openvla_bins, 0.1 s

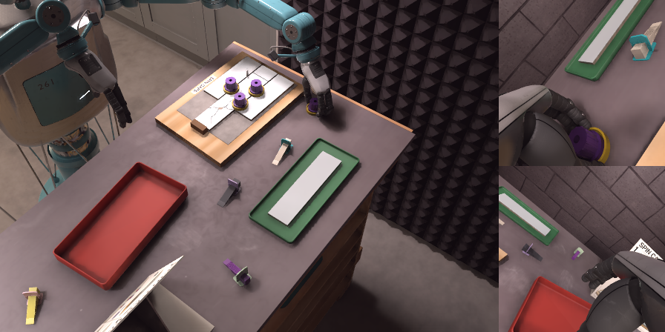R -309 -133 1236, 3 62 79, 69 56 -47, 96, tips 15 -12 123, 21 106 124, 4 106 125. L 183 -166 1538, 4 62 78, -55 -64 54, 40, tips 15 -18 124, 24 -73 125, 7 -72 125. Base. Camera 1130, -3 -62 -79

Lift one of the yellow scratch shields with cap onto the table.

128 128 128 128 128 128 255 128 128 128 128 128 128 128 128 128 128 128 128 128 128 128 67 127 132 129 128 126 129 128 126 129 128 128 128
